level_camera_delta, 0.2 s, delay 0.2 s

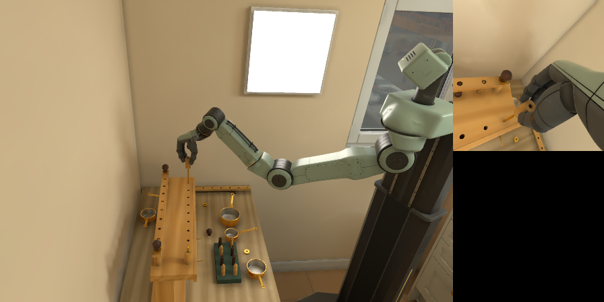R -128 766 1217, 0 100 0, -77 0 64, 18, tips 19 37 149, 31 74 150, 8 75 150, -14 48 78. Base. Camera 1147, 3 51 86, 100 -5 0

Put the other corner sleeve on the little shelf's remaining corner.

R501518499498500500497t500501500i500501500m500498499r500500500 B500500500
